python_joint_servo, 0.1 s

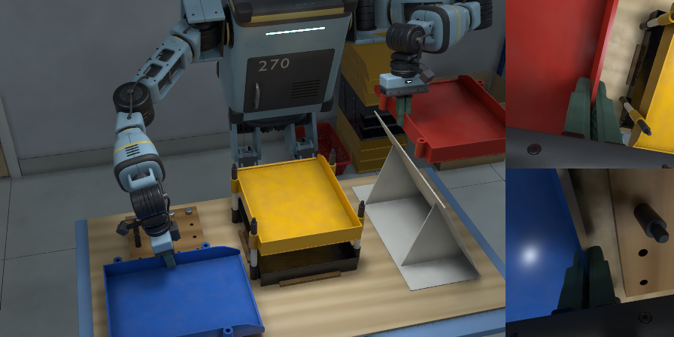R joints 87 46 -82 52 -86 76 -88, 568 -441 56, -1 17 -98, -100 0 1, 3. L joints 127 40 -96 106 94 -86 66, 498 177 337, 26 0 -97, 0 -100 0, 3. Torso joints 479. Base. Camera 1759 -515 1240, -77 19 -60, 23 97 0
right.servo_j([1.510, 0.811, -1.440, 0.899, -1.502, 1.330, -1.530])
right.gripper.move(0.003)
left.servo_j([2.223, 0.704, -1.680, 1.855, 1.638, -1.507, 1.146])
left.gripper.move(0.003)
torso.move(0.479)
base.move(0.000, 0.000, 0.000)

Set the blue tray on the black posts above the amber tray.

right.servo_j([1.588, 0.880, -1.423, 1.016, -1.507, 1.408, -1.469])
right.gripper.move(0.000)
left.servo_j([2.226, 0.698, -1.684, 1.854, 1.636, -1.515, 1.148])
left.gripper.move(0.000)
